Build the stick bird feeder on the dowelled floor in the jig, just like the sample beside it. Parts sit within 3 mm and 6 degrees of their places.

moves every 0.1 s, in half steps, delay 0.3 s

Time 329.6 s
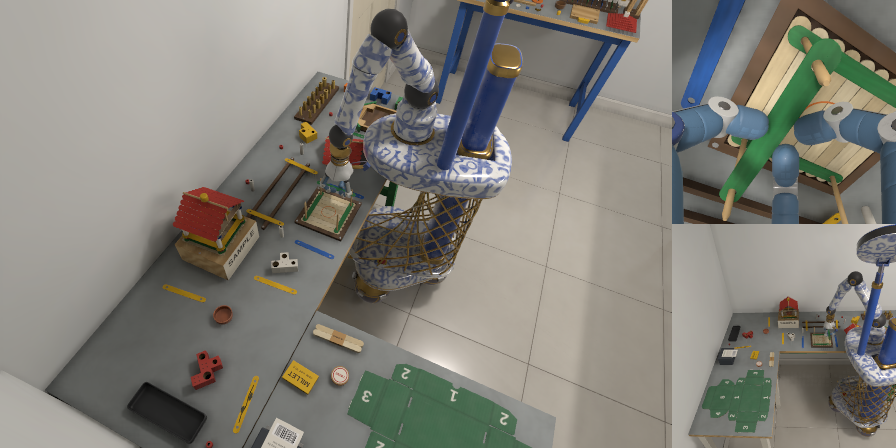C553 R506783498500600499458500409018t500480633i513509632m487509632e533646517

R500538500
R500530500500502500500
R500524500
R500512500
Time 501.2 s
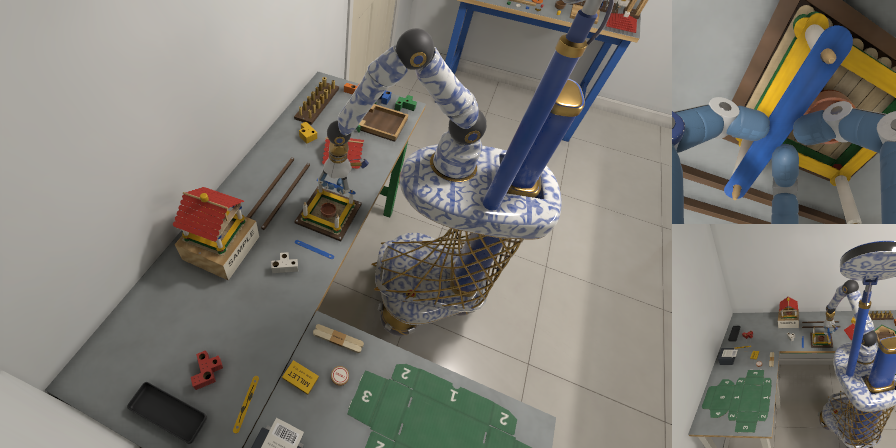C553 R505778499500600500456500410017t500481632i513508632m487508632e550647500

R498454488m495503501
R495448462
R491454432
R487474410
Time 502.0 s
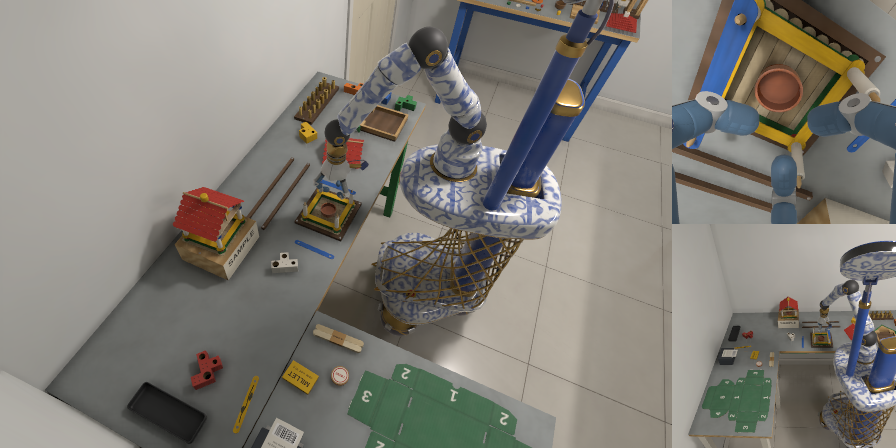C553 R502766481500600501456501410036t500474633i522513633m478513633e556644493

R487508398
R487512400
R487524404e485540444
R489550426e477548448
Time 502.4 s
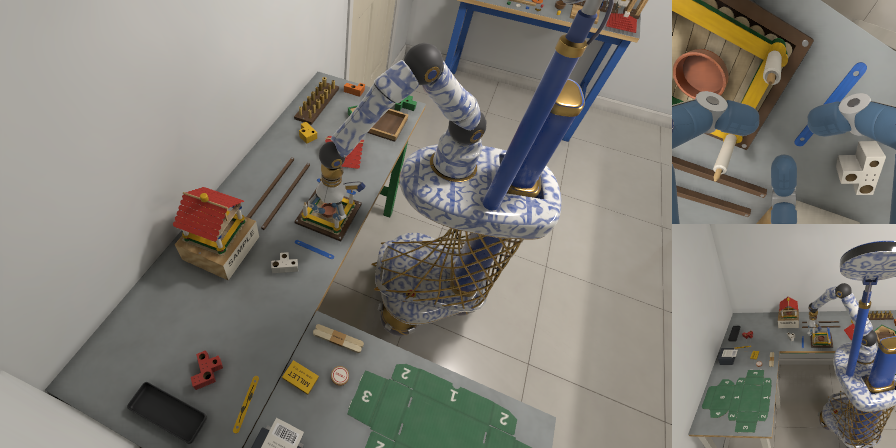C553 R499768459500600500456501410036t500474633i522513633m478513633e553649482

R493572452e471552458
R496570478
R498554496498502500500
R500530502
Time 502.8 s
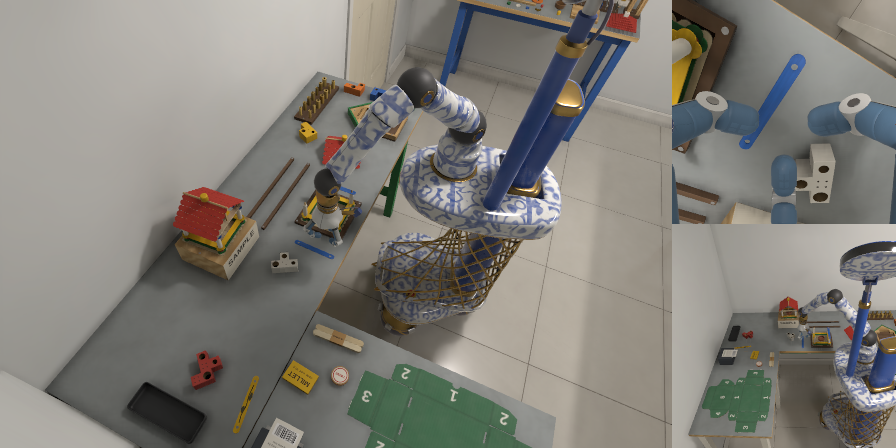C553 R496778443500600501456501410036t500474633i522513633m478513633e548660471

hold
hold
hold
hold
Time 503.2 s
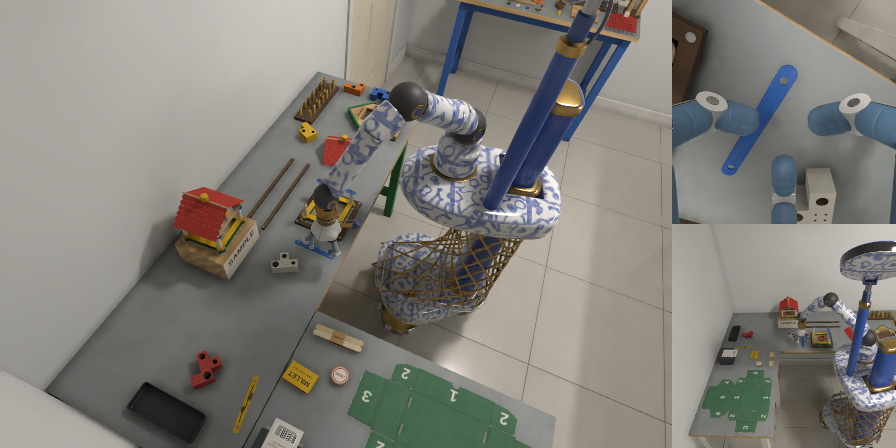C553 R496786442501600500456500410036t500474633i522513633m478513633e545664470

R486512508
R472528514
R462540519
R462544519
R474542512
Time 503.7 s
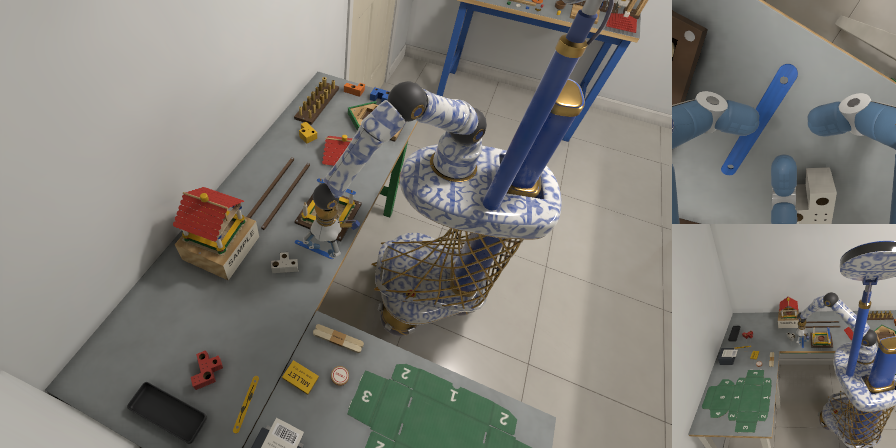C553 R495786442500600500456500410036t500474633i522513633m478513633e544665470

R488538506
R498526500
R502518500
hold
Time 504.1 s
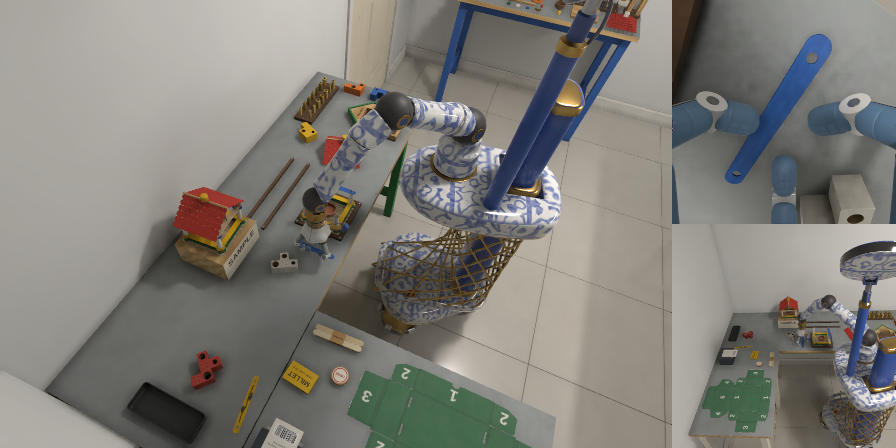C553 R488796446501600500456500410036t500474633i522513633m478513633e537675471

hold
Ri501500500
hold
Rt500503500i498498500m502499500
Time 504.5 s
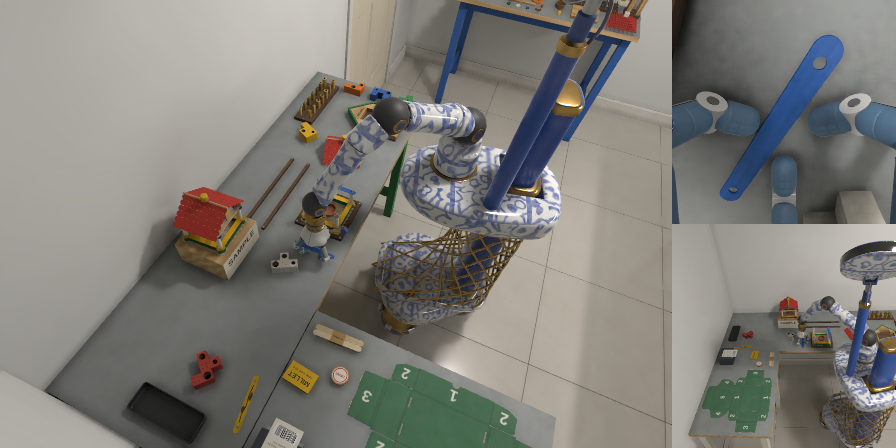C553 R488799446500600500456500410036t500474632i522513632m478513632e537676470

Rt500505500i496498500m504498500
Ri496498500
Rt500503500i496498500m504498500
Rt500502501i496498501m504498501
Rt500503501i496498501m503498501
Ri496498500m504498500
Rt500499500i498499500m504497500
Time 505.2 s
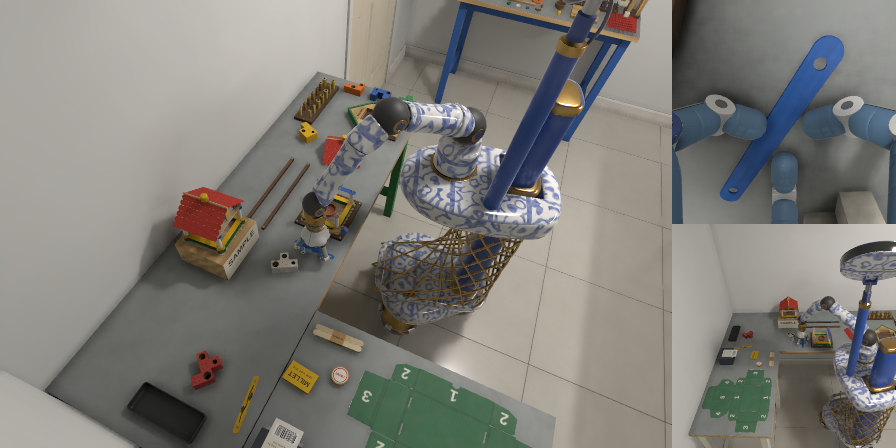C553 R488799446500600500456500410027t500479632i518511632m481511632e537676470

R500504500i501500500m504497500
Rm504497500
Rt500502499i498498499m500499499
Rt500504499i496497498m501498499
